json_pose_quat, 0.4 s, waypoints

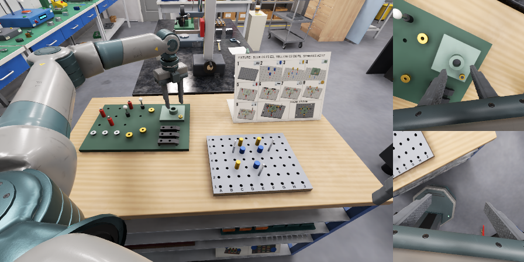R 453 -260 224, 0 0 -100, 0 -100 0, 128. L 640 468 92, 0 -1 -100, 90 -43 0, 56. Base. Head 31 45. Camera 125 43 576, 61 36 -71, 51 -86 0
{"right": {"position": [0.453, -0.260, 0.224], "rotation": [0.000, -1.000, 0.000, 0.001], "gripper": 0.128}, "left": {"position": [0.640, 0.468, 0.092], "rotation": [0.003, 0.847, 0.532, -0.004], "gripper": 0.056}, "base": [0.000, 0.000, 0.000], "head": [0.540, 0.784]}

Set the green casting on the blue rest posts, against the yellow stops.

{"right": {"position": [0.453, -0.261, 0.224]}, "left": {"position": [0.642, 0.487, 0.081], "rotation": [0.002, 0.843, 0.537, -0.002]}, "base": [0.000, 0.000, -0.001], "head": [0.536, 0.784]}
